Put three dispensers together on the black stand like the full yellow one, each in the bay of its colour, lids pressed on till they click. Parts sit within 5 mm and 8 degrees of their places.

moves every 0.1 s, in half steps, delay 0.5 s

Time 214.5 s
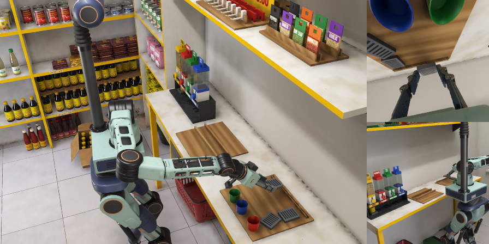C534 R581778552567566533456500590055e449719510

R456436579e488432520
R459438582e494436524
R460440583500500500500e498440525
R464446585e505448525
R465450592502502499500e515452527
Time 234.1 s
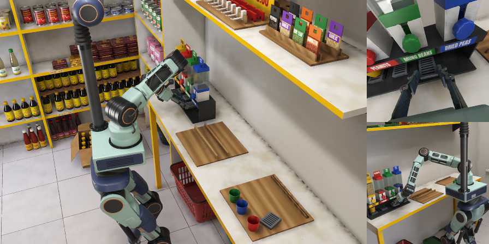C534 R494791736572565526534500406055e487692664

R503502497
R506502498500498497500
R514506501
R518508506
R521506509
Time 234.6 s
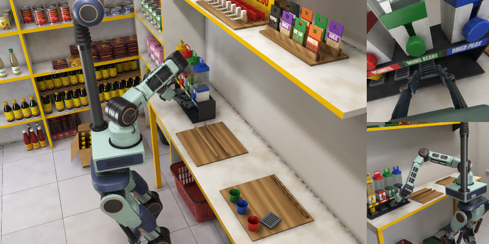C534 R497792740571564527535501406055e488694664

R519504507
R515504506
R510504502
hold
hold
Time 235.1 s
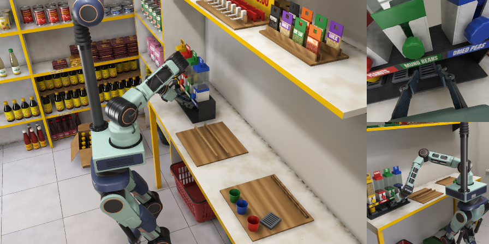C534 R499793740572563528536501407055e488694664

hold
R500500500500502500512
hold
hold
R500500500
R489494496
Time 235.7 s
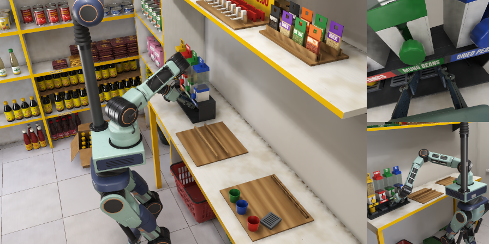C534 R502794741572563528536501407055e489695663

R468482487500498500500
R458474481498496501500
R462476477497494505500
R479482463493488514500
R498488439490482522500
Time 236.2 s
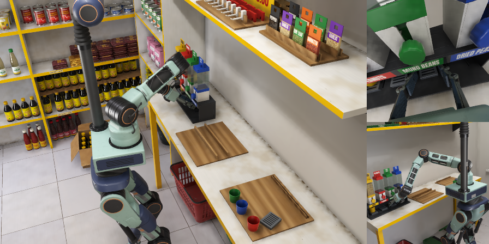C534 R502794741572564528535501406067e489696664

R513490416488480526500
R521494401485478526500
R526496397484478524500
R529496397482478525500
R529494397482478525500e522450374
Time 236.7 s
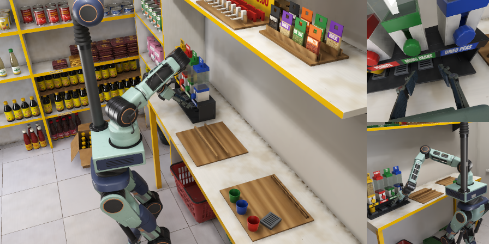C534 R494789734565569531542501409067e490688660

R530494396481478524500e509456380
R530496396480476522500e498460389
R531496401478476521500e494470403
R531494403478478521500e498486410
R533494402475478521500e505502412
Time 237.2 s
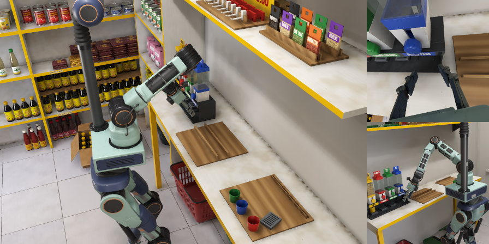C534 R500787707541586531560500420067e502672629

R531496401474476519500e509516417
R531496401474476519500e509522427
R530496402474478516500e508522441
R531496401473476515500
R531496403472476513500
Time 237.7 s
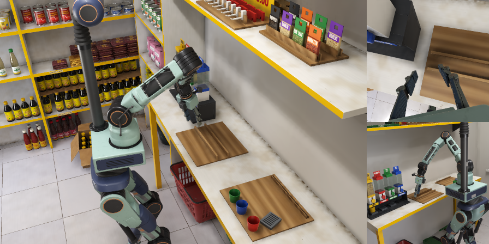C534 R508786680517597520575500434067e502663600

R531496403472476513500
R531496403471476512500
R531494403469476510500e502508490
R533494402470476507500
R531494401470478507500
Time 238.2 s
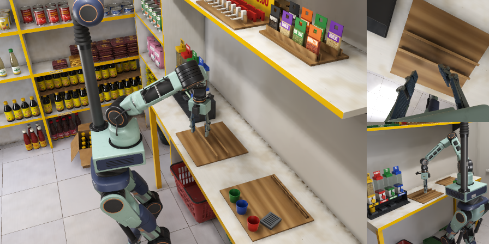C534 R516784653499600499588500453067e504668581

R531494401468478506500
R533494402470476504500
R534494401469476503500e500500497
R533494399469476500500e500502497
R533494399469476500500e499498498
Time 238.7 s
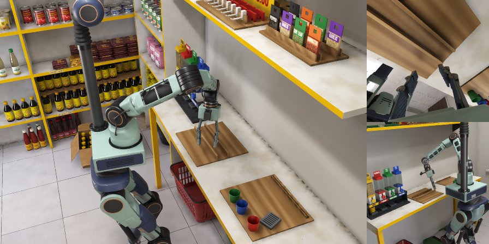C534 R524783626492596472596500473067e503669576

R533494399469476500500e497496500
R536494399469476497500e499498498
R534494398471476496500e496498495
R534494398471476496500e496500493
R535494395471476493500e497502490
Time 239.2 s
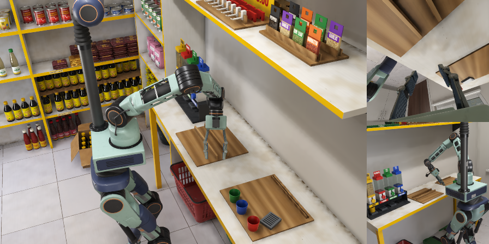C534 R531781602496585448600500492067e503669575

R533498402472478492500e501506489
R531502409472478492500e507514489
R524508433475478492500
R515514462481482493500
R507512486488488495500
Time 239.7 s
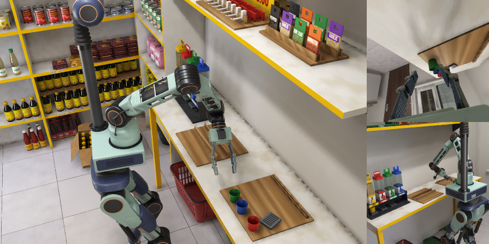C534 R540780574511567427599500514067e502668574

R503508497
hold
hold
hold
R502520499499500498500
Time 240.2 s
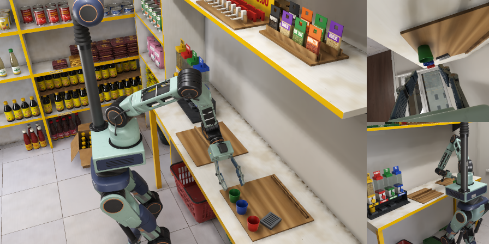C534 R547781553529548417594500533067e504672572

R503540497
R504554499
R502554499e522548495
R500546500
R500532500
R501516502
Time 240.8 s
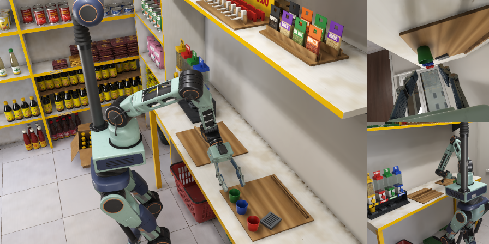C534 R547783552531545416594499535067e506675572

hold
hold
R498500501500500500474
hold
R500500500
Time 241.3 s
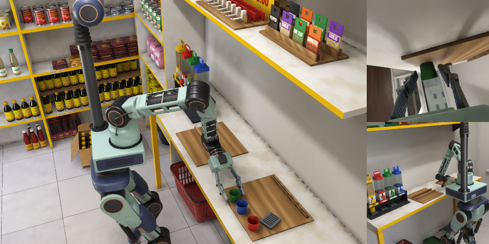C534 R548795552531545416594499535067e511686573

hold
hold
hold
R500498500
R500488500
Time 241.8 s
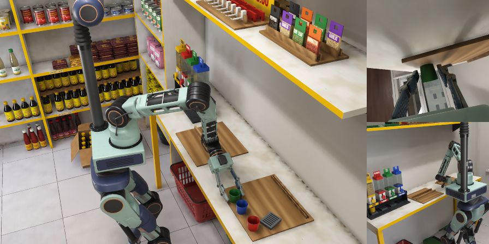C534 R548796552532544416594499535053e512687573

R500476500
R500468500
R500468500
R500478500
hold
hold
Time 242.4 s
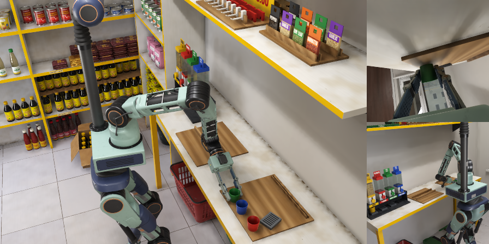C534 R548794552532545416594499535042e511686573

hold
R497490515500492500500
R493480535500484500500e492480506
R487482566500480500500e498484520
R482490588500478500500e508494540
R480496603500476500500e515502552
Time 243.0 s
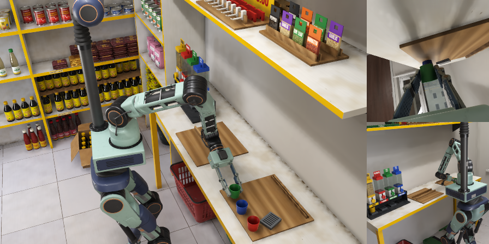C534 R548789552532545416594499535042e509680573

R477498603500478500500e516510557
R475500604500478500500e516514560
R474498603500478500500e514516564
R474498603500478500500e513516565
R473500601498478501500e509514573
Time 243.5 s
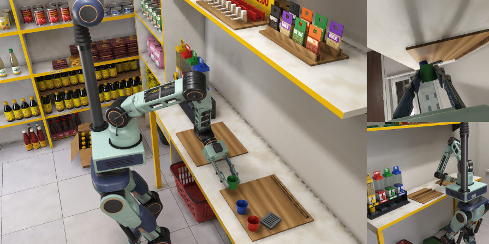C534 R545786565543545422588499548042e509677578

R471500603498476501500e498500593
R468500602500476500500e492498596
R468498602500476500500e483496595
R468500602500476500500e476496596
R467500601500476500500e477502585
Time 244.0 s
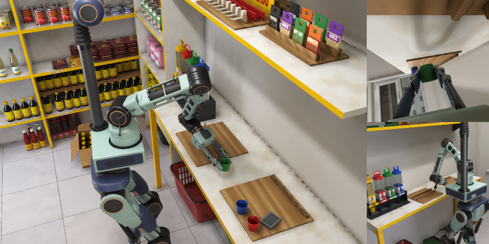C534 R540785591558545432577499564042e513681594

R466500599500476500500e470500585
R464500601500476500500e463494586
R463500602500474500500
R460500602501474502500
R460500599501474502500e459500563
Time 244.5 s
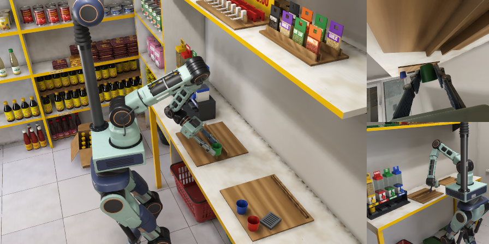C534 R532785619571545446561499579042e510681620

R459500600500474500500e449496569
R457500598500476500500
R456500597500476500500
R456500597500476500500
R456502600501474502500e465514540
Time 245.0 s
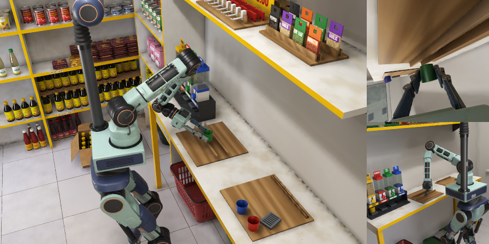C534 R521785649583545466539499592042e501681641

R455504598501474502500e470518536
R456506597500474500500
R457506598500476500500
R460508599503476500500
R460510599503476500500e468516530
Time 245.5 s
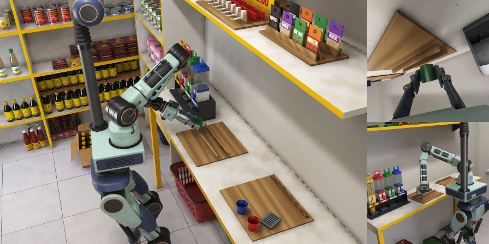C534 R510785676588544485517500599042e489682657

R460510599500476500500e469522529
R463510599500476500500e474522525
R467510598501476502500
R472510594501476502500
R488508576500476500500
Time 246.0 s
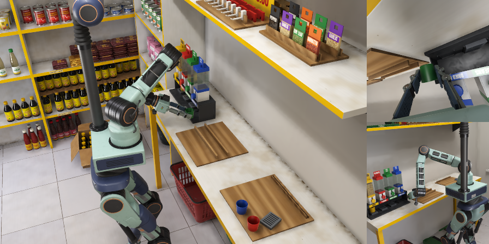C534 R498786703589545505494499600042e480686667

R503508550500480500500
R508506522501488502500
R502502506
hold
hold
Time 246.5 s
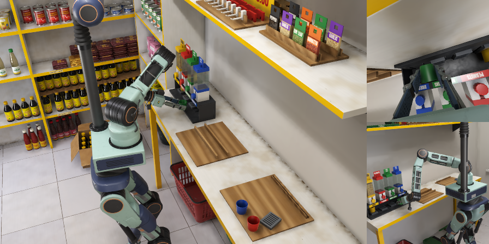C534 R489789730586545524474499596042e472692675

R511502504
R522502508
R534502513
R543502516
R549502519
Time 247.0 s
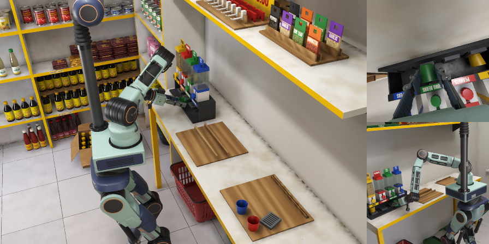C534 R489790737583545532465499594042e472692675

R549500519e522506489
R544500515
R536502514
R522502510500500500500
R512502505
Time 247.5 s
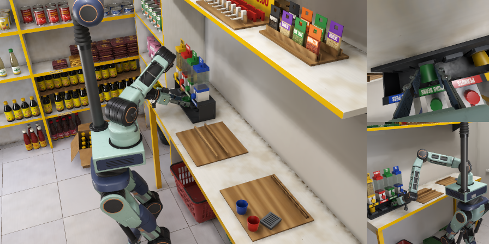C534 R496791739584545532465499594042e474692674

R506502500
R503502500
R500502500
hold
hold
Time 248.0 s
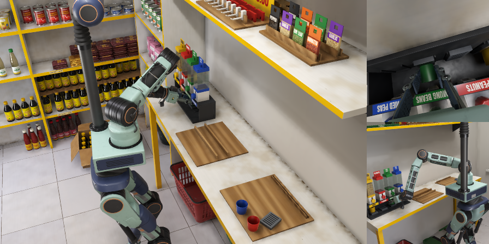C534 R507791743584545532465499594042e478694672

R498502501500500500517
hold
hold
R502498499
hold
hold
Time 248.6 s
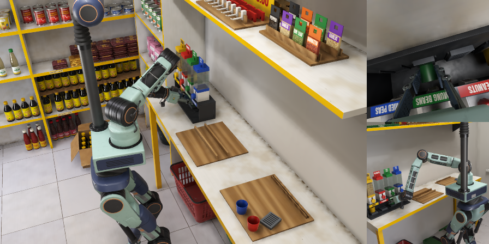C534 R507791743584545532465499594042e478694672

R486498496
R464494486
R445490478
R437490475
R443492467
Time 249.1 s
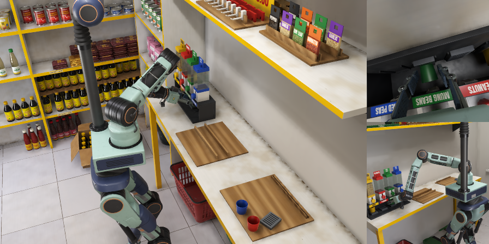C534 R507792743584545532465499594060e478694672

R466494456500502500500e499492498
R488494437500504500507e512484487
R509496414e522480479
R523496400499504498500e527474472
R532496398e533476467
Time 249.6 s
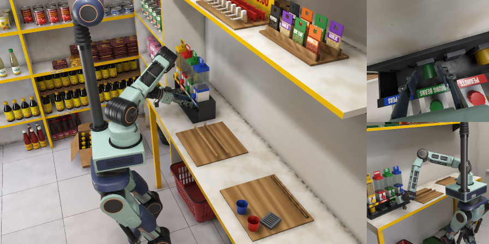C534 R497790739583545532465499594060e474692673

R537498398500504500500e533476465
R543496399500506500500e536478462
R550496404e536480459
R556496408499504498500e538478455
R562496412498506501500e537480451
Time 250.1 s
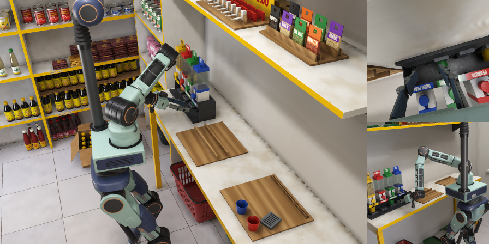C534 R494788720584545531466499594067e478686669

R567496415e536478446
R572500418500504500500e535480445
R575500421499504498500e533484443
R576500423499506498500e534484440
R578502424
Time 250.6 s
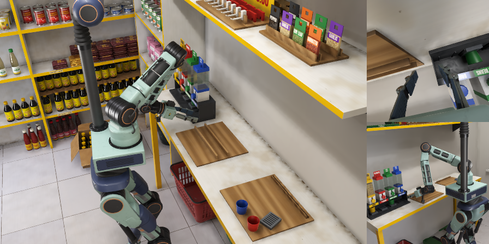C534 R506787693585544528469499595067e487680658

R576504426500504500500
R573504423500504500500
R570504418500504500500
R562506412500504500500
R554506405500504500500
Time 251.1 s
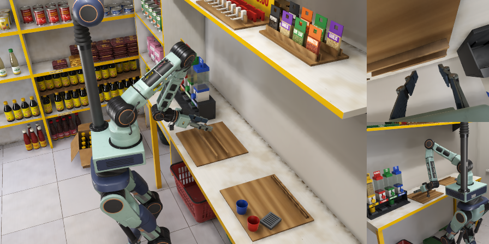C534 R524787673586545525472499596067e497675642

R545506402500504500500e522498432
R537506398500504500500e519500429
R530504396500504500500e514500433
R523500397500504500500e508498435
R519498392e506494432
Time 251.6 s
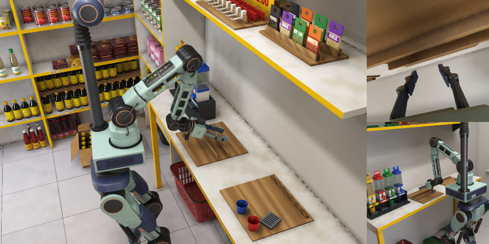C534 R543788651587544522475499597067e504672625

R515496393500504500500e502494433
R512492393
R509490393500504500500
R507488390498506501500
R505486394
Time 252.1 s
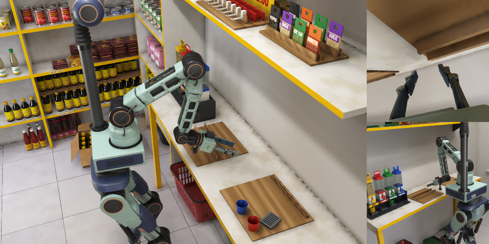C534 R554789621587544520479499598067e508672607

R507486393499504498500
R505488391
R505488391500504500500
R505488394500504500500
R505490394500504500500
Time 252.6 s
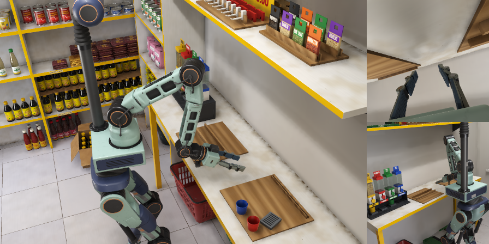C534 R557787592588545517482499598067e506669589

R505490391500504500500e488506458
R504490390500504500500
R507490393500504500500
R505488391
R504490392499504498500
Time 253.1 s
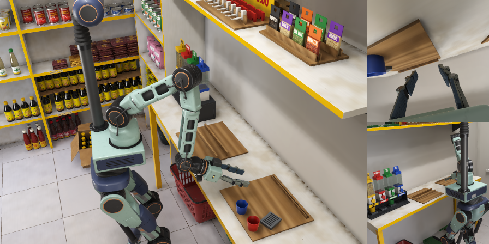C534 R558784563588545514484500599067e501667573

R502492394499506498500
R504500408
R503508429498504501500
R501512457
R500506484
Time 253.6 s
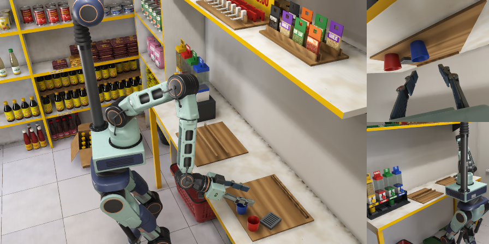C534 R559781536589545512487499599067e497670561

R500502497
hold
hold
R504518502500502500500e511518501
R507540502
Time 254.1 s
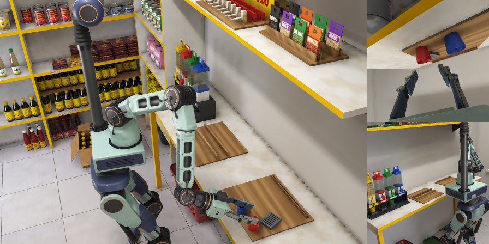C534 R559781511589545509490500599067e495676551

R505554503
R500552500
R499542498
R500532500
R500516500
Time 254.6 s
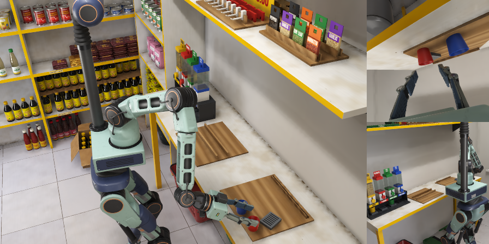C534 R560784511589545508491500600067e496677551

hold
hold
R500500500500500500474
hold
hold
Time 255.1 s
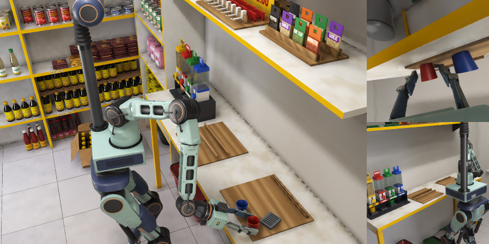C534 R560796511589545508491500600067e499687548

hold
hold
hold
hold
R500490500
R500478500
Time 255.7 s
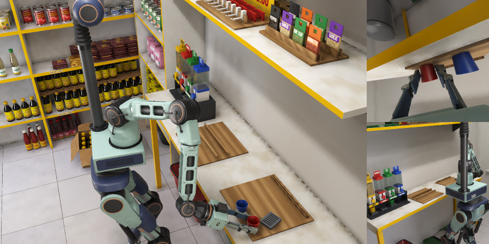C534 R560796511589544508491500600043e499688547

R500468500
R500466500
R500478500
R500492500
hold
hold
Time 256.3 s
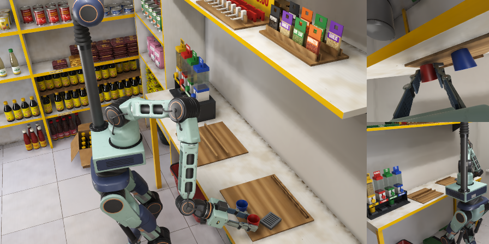C534 R560794511589545508491500600043e498686548

R501478517
R505458537500498500500
R507452567500496500500
R508464590500496500500
R508476606e506456560
R506484610500496500500e507466562
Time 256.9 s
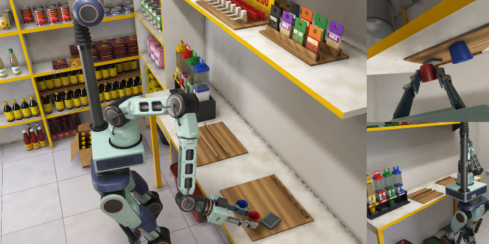C534 R560789511589545508491500600043e497682549

R503492610
R500500609500496500500
R496504610
R493508610502496499500
R490512610
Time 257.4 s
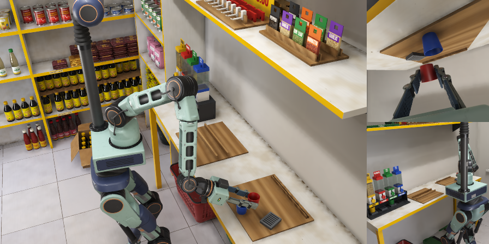C534 R562779530589545510489500599043e497669561

R490514610500496500500
R490516610501494502500
R491516607e519510560
R491516607500496500500e520512564
R492516609500496500500
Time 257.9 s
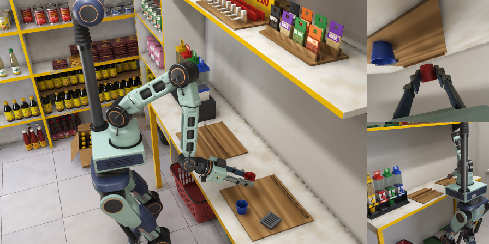C534 R562779560589544512486500599043e499663575

R490514610
R489512608500496500500
R488510610
R485506609500496500500
R479504609500496500500
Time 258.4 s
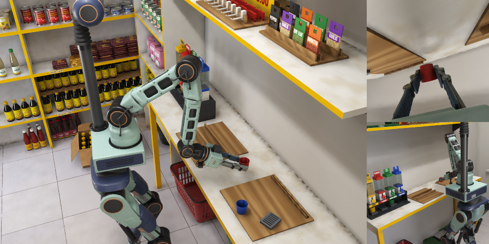C534 R560783587588545515484500599043e503665591

R474502606500496500500
R465500605500496500500
R458496603
R450496596500496500500
R444494594
